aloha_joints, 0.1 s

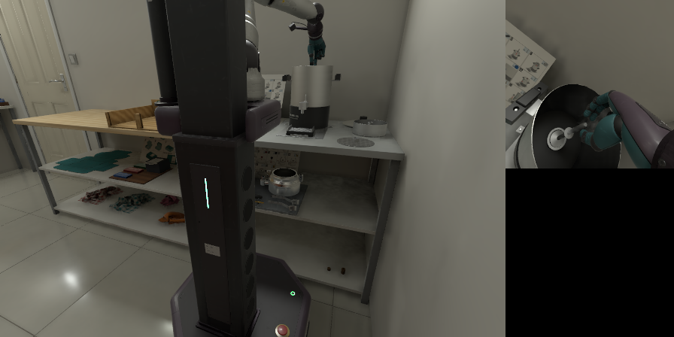R joints -19 43 -56 73 65 49 -49, 706 -104 1082, 9 -1 -100, 100 1 9, 25, tips 15 27 124, 24 66 125, 6 66 125, -10 40 66, -21 39 59. Torso joints 663. Base. Camera -594 -298 1044, 86 35 -37, 37 -93 -2
[-0.329, 0.757, -0.979, 1.273, 1.142, 0.848, -0.851, 0.26, 0.015, 0.027, 0.124, 0.024, 0.066, 0.125, 0.006, 0.066, 0.125, -0.010, 0.040, 0.066, -0.021, 0.039, 0.059, 0.663, 0.000, 0.000, 0.000]

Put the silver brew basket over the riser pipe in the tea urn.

[-0.328, 0.749, -0.989, 1.250, 1.123, 0.870, -0.825, 0.26, 0.015, 0.027, 0.124, 0.024, 0.067, 0.125, 0.007, 0.066, 0.125, -0.010, 0.040, 0.066, -0.021, 0.039, 0.060, 0.663, 0.000, 0.000, 0.000]
